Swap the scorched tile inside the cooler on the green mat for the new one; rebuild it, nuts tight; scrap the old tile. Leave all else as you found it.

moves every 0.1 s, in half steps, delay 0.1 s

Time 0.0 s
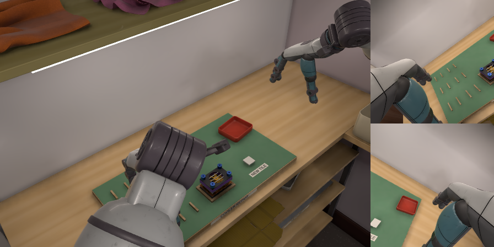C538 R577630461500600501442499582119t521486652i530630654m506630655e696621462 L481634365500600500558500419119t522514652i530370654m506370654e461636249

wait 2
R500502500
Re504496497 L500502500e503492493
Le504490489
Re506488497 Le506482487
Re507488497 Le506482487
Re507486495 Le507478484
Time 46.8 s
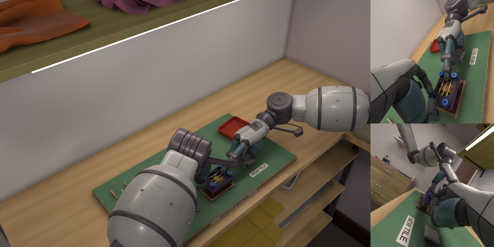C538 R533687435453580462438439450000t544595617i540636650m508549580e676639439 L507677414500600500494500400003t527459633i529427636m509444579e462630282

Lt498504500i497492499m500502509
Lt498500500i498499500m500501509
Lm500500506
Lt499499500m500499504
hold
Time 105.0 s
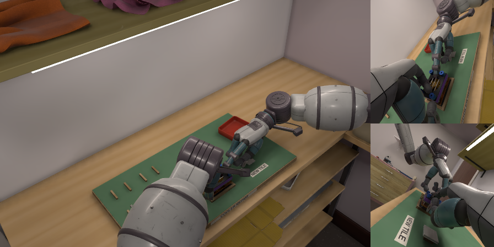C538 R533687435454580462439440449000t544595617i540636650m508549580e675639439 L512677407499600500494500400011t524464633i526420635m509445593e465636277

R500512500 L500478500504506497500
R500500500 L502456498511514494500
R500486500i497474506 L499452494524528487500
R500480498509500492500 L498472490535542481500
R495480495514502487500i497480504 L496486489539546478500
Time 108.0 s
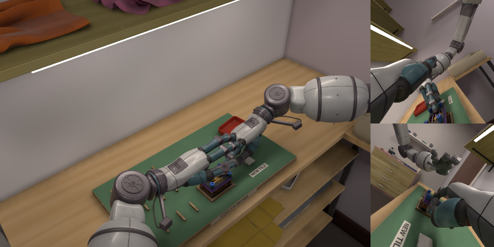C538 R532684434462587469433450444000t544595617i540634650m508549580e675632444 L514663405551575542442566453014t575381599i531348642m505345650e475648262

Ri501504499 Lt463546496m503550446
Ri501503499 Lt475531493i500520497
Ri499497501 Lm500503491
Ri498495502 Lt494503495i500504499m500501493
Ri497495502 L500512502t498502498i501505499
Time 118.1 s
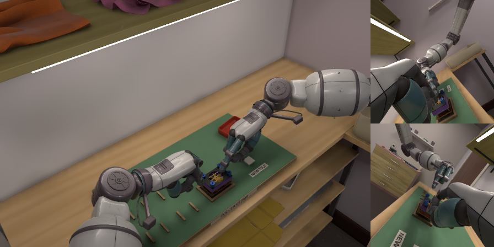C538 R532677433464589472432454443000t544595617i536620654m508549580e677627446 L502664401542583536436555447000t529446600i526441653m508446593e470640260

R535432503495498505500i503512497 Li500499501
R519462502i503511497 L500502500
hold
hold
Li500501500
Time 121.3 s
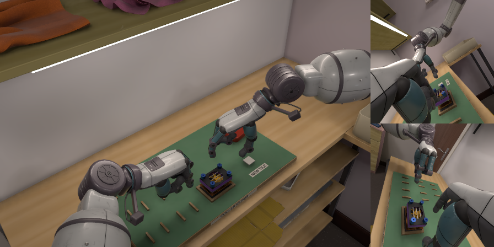C538 R527665429487599495401487490039t523519645i521602652m508554593e672616453 L497663398538587532433549445000t529445600i526440654m508446593e467636259

R472502491507530482500t501507495i503491488
Rt500509499i502491493
Rt500510500i502490498
Rt500506500i501494500
Ri500495500
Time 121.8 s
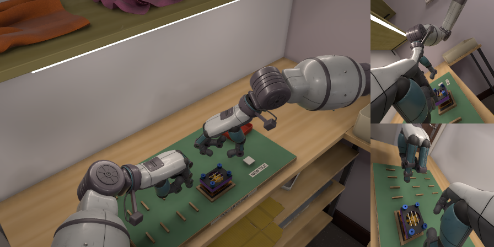C538 R521665427500600501401500512019t524531634i525587635m508554593e659621453 L497663398538587532433550445000t529445600i526440654m508446593e467636259

Rt500499500i500495500 Lt502495501i499493502m500500503
Rt500499500i500496500 Lt520480509i496454504m499496525
Rt500501500 Lt535463509i501415491m497452559
Rt500499499i500499499 Lt540450501i506399467m497387545
Rt500501499i500498499m500500498 Lt527448486i510423461m499376510
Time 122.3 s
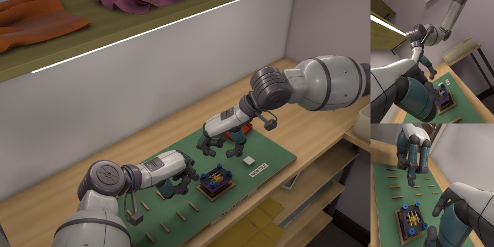C538 R521666427500600501401499512013t524534634i526580636m509554593e659621453 L497663398538587532433550445000t547429609i523400659m507441622e467636259

Rt500501499m500500496 Lt511459478i511459470
Lt502477483i509483483
Rt500501500i500499500m500500496 Lt496490491i505500500m501498498
Rt500501500m500500497 Lt498506508i504506506m500543522
Rm500500497 Lt491518520i503522518m501608508
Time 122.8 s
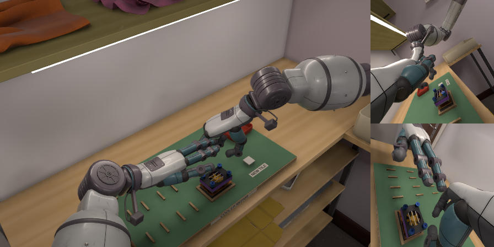C538 R521665427500600501401499512010t524535633i526578635m509554588e659621453 L497663398538587532433550445030t576373590i537326624m506318633e467636259

Rt500501500 Lt481526524i503530520m501625456
Lt474525519i502525515m501584429
Rt500501500 Lt478515509i501514506m501529443
Lt488507502i500505501
Lt496503500i500499498m500500492
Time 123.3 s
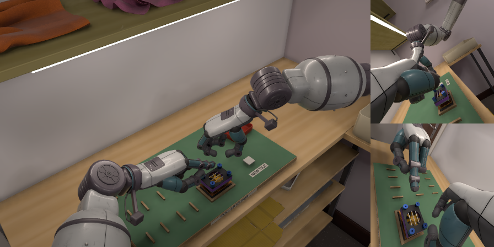C538 R521666427500600501401499512009t524536633i526578635m509554586e659621453 L497663398538587532433549445000t548401618i540365652m507450589e467636259

Ri500502501m500500504 Lt499501499i501497497m500500494
R500520500m500500507 L501520506502500498500t500501500i501495497
R500548502 L501546514503500495500t500501499m500500498
R502552502i500501500 L500574520505500493500e524540518
R500528502 L497584525507500493500e529544523
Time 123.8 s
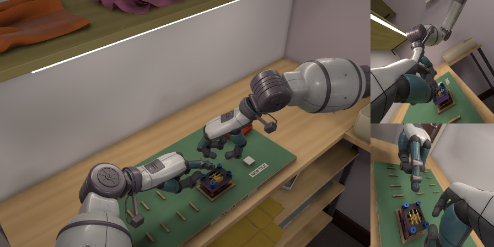C538 R521670427500600501401500512009t524537633i526580636m509554591e659623452 L497667399539586533434551445000t545404617i540364650m508450580e469639260

L498580523507498493500e529540523
L501568516505498495500
L502548508
L500536502500500500500
L500528500
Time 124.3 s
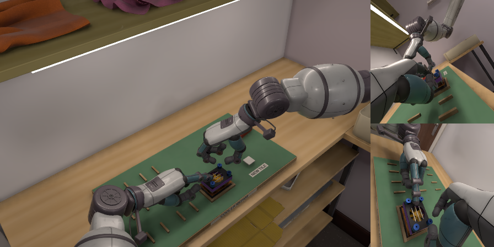C538 R521673427500600501401500512010t524537633i526580635m509554592e660624451 L497684404544582537437557447000t545405617i540364650m508450580e475648265

L500526500i500500499
L500524500i500502500
Li499505502
Li499510504
Li499513505
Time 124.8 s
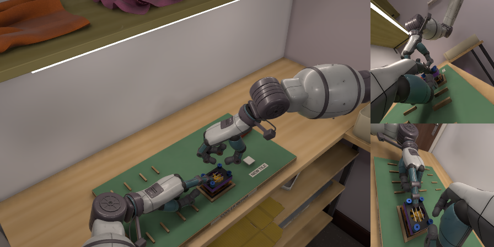C538 R521673427500600501401500512010t524537633i526580635m509554592e660624451 L496688404545581538438559448000t545405617i541355645m508450580e477650266

Li499514506
Li499514506
Li499515506
R498500502 Li498516506
R496500503 Li498517507
Li498518507
Li499516506
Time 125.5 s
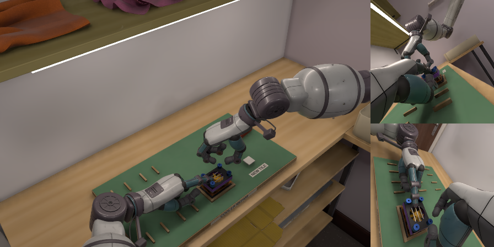C538 R521673427500600501401499512010t524537633i526580635m509554592e659624451 L497688404546580538438559448000t545405617i541358647m508450580e477651266

Li498518506
Li498519507
R500504502 Li498520507
R498518500 Li498521507
R498530500 Li498521507
R498524500 Li498522507
Li498523507
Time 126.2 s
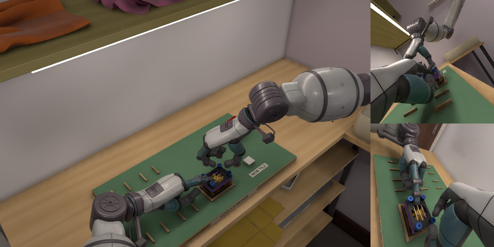C538 R521677427500600501401500512010t524537633i526580635m509554592e659625450 L497688404546580538439560448000t545405617i541359648m508450580e477651266

Li497523507
R498500500 Li497524507
hold
Li497525507
Rt500502501i500497500 Li497525507
Rt499504501i500495500 Li497526507
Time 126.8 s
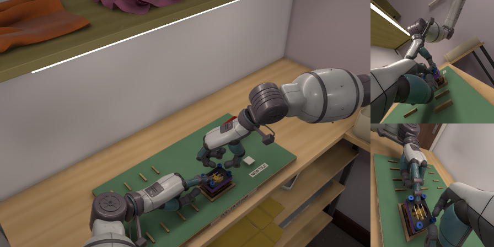C538 R521677427500600501401499512010t524537633i526580635m509554592e659626450 L497687404546580538439560448000t545405617i540361649m508450580e477651266

Rt500504500
Rt500504500i501495500 Li497527506
Ri501495500
Rt500502500i500500499 Li497527506
Rt500503500i500501499 Li497527506
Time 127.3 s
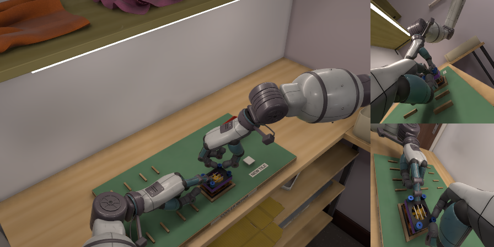C538 R521677427500600501401499512001t524542633i527574636m509554592e659626450 L497687404546580538439560449000t545405617i540363649m508450580e477651266

Rt500504500
Rt500504500
Rt500502499i500497499 Li497527507
Rt501505496i501492496m500500497
Rt501510494i502488494m500499496
Rt502511494i503488494 Li497528507
Rt502511495i502488495m500500496
Rt502512494i502488494m500500496
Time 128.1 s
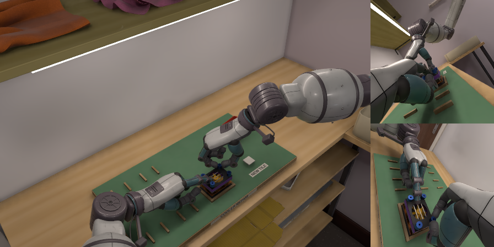C538 R521677427500600501401499512000t524546632i527573634m509553589e659626450 L497687404546580538439560449000t545405617i540363649m508450580e477651266

Rt502514493i502486493m500500496
Rt502515492i503485492m500500496 Li497529507
Rm500500496
R498500500500486500500t502516492i503484492m500500496
R496500499500466500500m500501497
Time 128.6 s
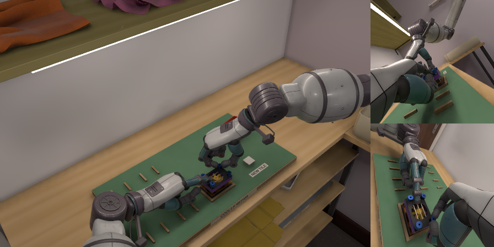C538 R521677427500600501401499512000t524546632i527573635m509554583e659626450 L497687405546580538439560449000t545405617i541363649m508450580e477651266

R496500499500450500500
R496500499500446500500e487466519
R496500499500444500500m500501499 Li496529506
R496500499498446500500t502513493i503486492m500501498
R496500499498460500500t501511494i503487493
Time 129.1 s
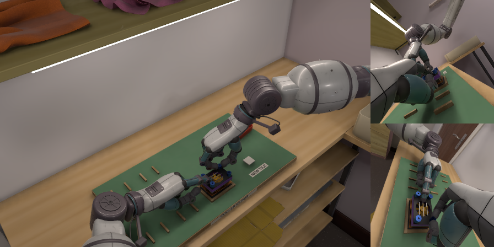C538 R521677427499600502403500474000t525547633i527573635m509555580e657619454 L497687404547580538439560449000t545405617i541363649m508450580e477651266

Rt501513493i503485492
R498502498500494498500t500515492i503483491
hold
hold
R500502498500480500500
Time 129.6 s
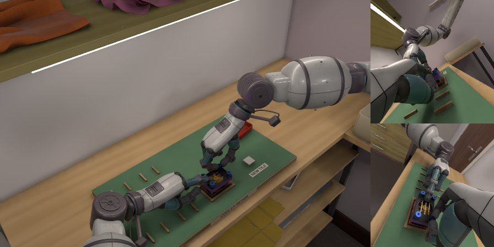C538 R520677427499600501410500457000t526546633i527573635m509556578e655618454 L497687404547580538439561449000t545405617i540364650m508450580e477651266

R499502496500458500500
R497502496500446498500
R497502494500444498500
R499502494500444498500e451494501 Li496528506
R501502494502448498500
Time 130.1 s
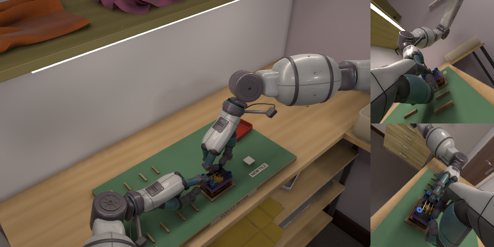C538 R520677427499600501427500431000t526547632i527573636m509556578e648618455 L497687405547580538439560449000t545405617i541364649m508450580e477651266

R503502493502466498500
R503504493500484498500
hold
R505502495i503483489
hold
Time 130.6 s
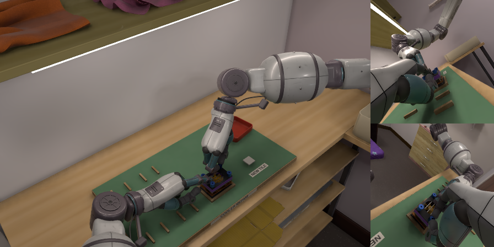C538 R519677427499600501446500416000t526547632i527573636m509556578e641617455 L497687405547580538439560449000t545405617i540364649m508450580e477651266

R507504495502488500500
R506504497502468500500i492487491 Li496529506
R500504498500452500500t505517491i492490494
R496502499500446498500
R492504500502446498500i498486492e438490498
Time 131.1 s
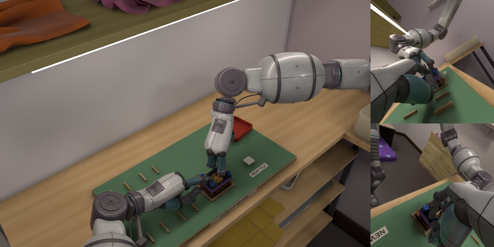C538 R521677426499600501463500407000t520548632i532570634m509556578e638618454 L497686404546580539439560449000t545405617i539365650m508450580e477651266

R488504502502446498500e434486497 Li497527506
R486504501502458498500
R486506501502478498500 Li497526506
Li498526506
hold
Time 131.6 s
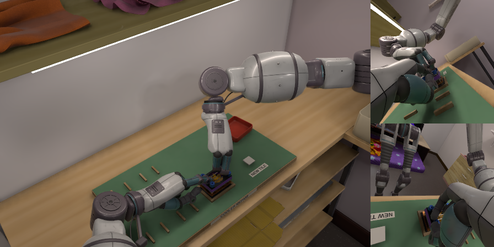C538 R522677426499600500499500400000t520545633i528571636m509556578e627616453 L497686404547580539439560449000t545405617i539365650m508450580e477651266

R488506500502500500500
hold
Rt505514493i502488493 Li498525506
Rt502505498i501496498
Rt500499500i500501500
hold
R488504502t500499500i499502500
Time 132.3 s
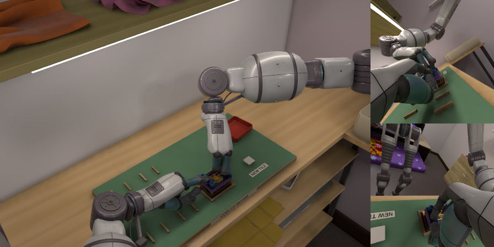C538 R521677425500600501500501400000t520545633i529571635m509556578e627616454 L497687404546580539439560449000t545405617i540364650m508450580e477651266

Rt500499500i499503501
Rt500497500i499505501
Rt501493501i498510501m500499504 Li497525506
Rt503492500i497513501m500498508
Rt504495500i498508500m500498509
R498504502i499501500m500499509
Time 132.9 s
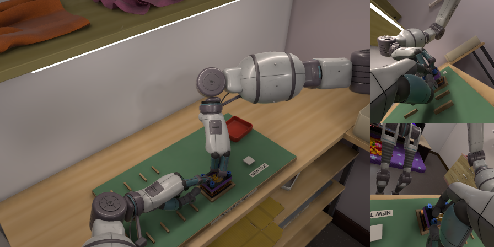C538 R520677425499600501500501400010t521537633i526581636m509554583e626616453 L497687404547580538439560448000t545405617i540363649m508450580e477651266

Rt502500500m500501507
Rm500501505
hold
Ri500499499
hold
hold
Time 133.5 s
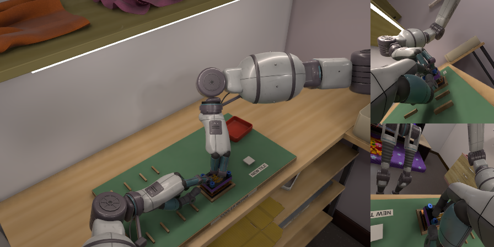C538 R520677426499600502500502400011t524536633i526580635m509554592e626616453 L497687404546580538439560449000t545405617i540364649m508450580e477651266

hold
hold
R498504500 Li497526506
hold
R498504502 Li497527506
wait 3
R496484501
R498468502500504500500
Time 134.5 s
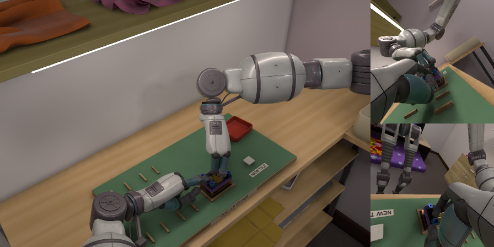C538 R520677426499600502500502400010t524536633i526580635m509554592e626616453 L497687404547580538439560449000t545405617i540364650m508450580e477651266

R498470502500524500500
R501490504500548500500
R501500504498564500500e567504509
R499500504498570500500
R501502504498570500500
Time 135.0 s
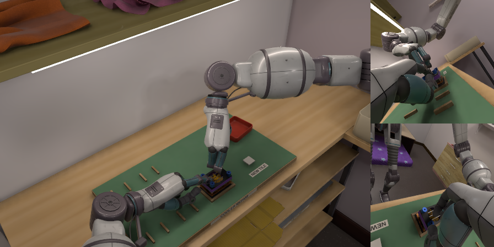C538 R520672426500600502473502404011t524536633i526580635m509554592e634615455 L497687404547580539439560449000t545405617i540364650m508450580e477651266

R500504502500570502500 Li497526506
R501504504500572502500
R501504504500572502500e564496502
R501506504498572502500
R500506502500570502500
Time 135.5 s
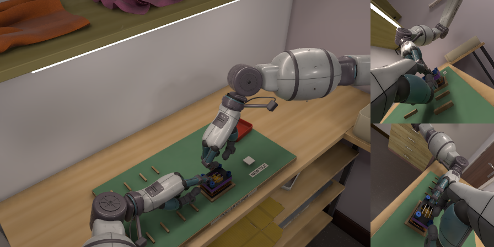C538 R521672427501600502423502437011t524536633i526580635m509554592e650615456 L497687404547580539439560449000t545405617i540364650m508450580e477651266

R498506502500572502500
R498504502500572502500
R498506502500572502500
R500506502500566502500
R498506502502544502500
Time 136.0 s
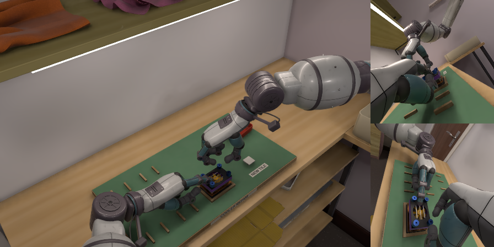C538 R521673427500600501400500493011t524536633i526580635m509554592e658618454 L497687404547580539439560449000t545405617i540364650m508450580e477651266

hold
R496502503502504500500
hold
hold
R498520500
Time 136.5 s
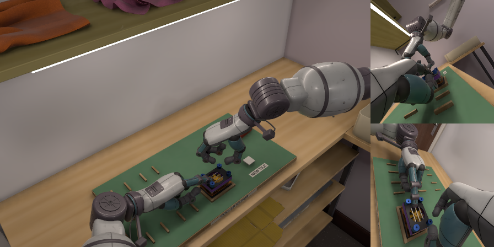C538 R521673427499600501401499512011t524536633i526580635m509554592e659621453 L497687404547580538439560449000t545405617i540364650m508450580e477651266

R496532501
R498530500
hold
hold
R498502500
hold
